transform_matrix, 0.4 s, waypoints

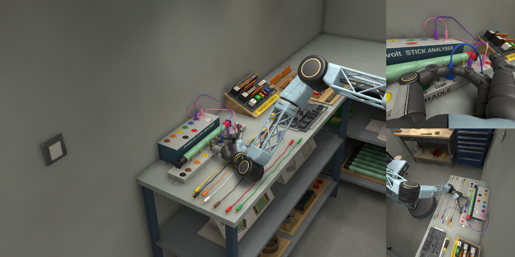R 908 -78 52, 80 -60 -1, -60 -80 0, 3, tips 0 -14 159, 30 95 176, 0 12 162, -30 95 176. Base. Camera 141 1331 1099, 46 -71 -52, -86 -51 -7
matrix: 0.010 -0.604 0.797 0.908 -0.001 -0.797 -0.604 -0.078 1.000 0.005 -0.009 0.052; gripper: 0.003; thumb: 0.000 -0.014 0.159; index: 0.030 0.095 0.176; middle: 0.000 0.012 0.162; ring: -0.030 0.095 0.176
base: 0.000 0.000 0.000

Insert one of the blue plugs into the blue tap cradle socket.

matrix: 0.009 -0.603 0.797 0.908 -0.001 -0.797 -0.603 -0.078 1.000 0.005 -0.007 0.053; gripper: 0.014; thumb: 0.000 -0.022 0.159; index: 0.030 0.117 0.163; middle: 0.000 0.019 0.160; ring: -0.030 0.120 0.160
